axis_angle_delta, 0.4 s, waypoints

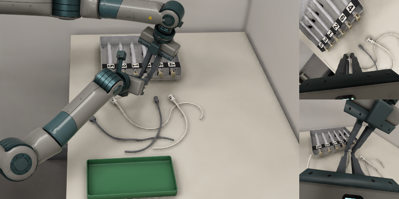R 734 282 103, 39 76 -53, 89 -46 0, 17. L 748 309 109, -26 6 -96, 86 -44 -26, 18. Camera 723 -1000 1102, 2 76 -65, 100 1 5

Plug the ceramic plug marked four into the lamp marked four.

right position: 0.1 0.1 -0.1; gripper: 0.0
left position: 0.0 0.0 0.0; gripper: 0.0
